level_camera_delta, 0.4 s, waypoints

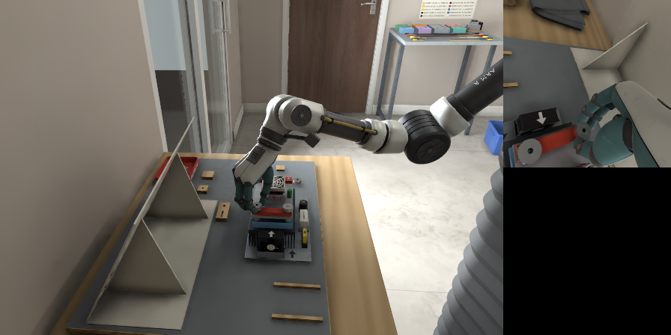R -1 514 682, 2 100 0, -77 2 -64, 17, tips 15 30 124, 23 62 125, 6 62 125, -10 40 64, -21 39 58. Base. Camera 1466, -1 52 85, 100 2 0

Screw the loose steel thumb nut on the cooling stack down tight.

R500500498501598501484t502515496i500494498m500495498r500500496l501501496 B500500500
